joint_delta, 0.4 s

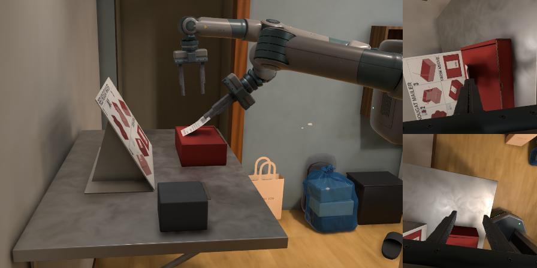R joints 106 28 -105 51 -74 97 -81, 759 -321 189, -9 -2 -100, -97 -23 9, 68. L joints 101 -5 -106 94 53 -93 26, 684 -111 138, 75 17 -64, -62 -15 -77, 0. Torso joints 631. Base. Camera 610 1288 468, 7 -96 -27, -100 -7 2

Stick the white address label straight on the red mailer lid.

R500500500499500500500500 L475490484511480493528502 B500500500
